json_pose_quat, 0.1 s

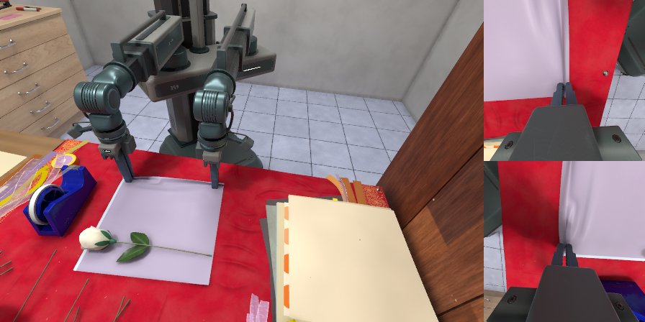R 424 -474 663, 0 -1 -100, 79 -62 0, 6. L 573 -286 663, 0 0 -100, -79 62 0, 4. Camera 960 -498 1158, -58 45 -68, 58 82 5
{"right": {"position": [0.424, -0.474, 0.663], "rotation": [0.003, 0.899, 0.438, 0.000], "gripper": 0.006}, "left": {"position": [0.573, -0.286, 0.663], "rotation": [0.001, 0.438, -0.899, -0.001], "gripper": 0.004}}

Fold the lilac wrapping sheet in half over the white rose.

{"right": {"position": [0.426, -0.475, 0.662], "gripper": 0.000}, "left": {"position": [0.574, -0.286, 0.661], "rotation": [0.001, 0.439, -0.898, -0.004], "gripper": 0.006}}
